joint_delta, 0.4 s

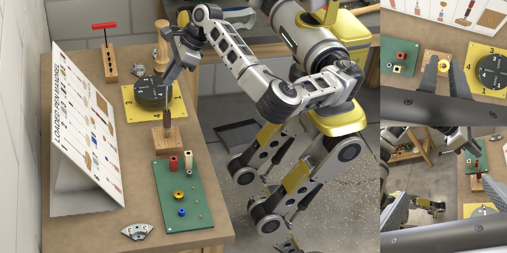R joints 103 44 -58 79 -40 93 -33, 419 -126 391, -14 83 -54, 99 9 -11, 110. L joints 107 29 -78 99 -99 95 64, 499 80 241, 48 -5 -87, -10 -100 0, 17. Torso joints 347. Base. Camera 819 1247 1146, -24 -71 -66, -96 29 3

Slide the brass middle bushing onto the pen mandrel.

L472511485529475479517483 B500500500
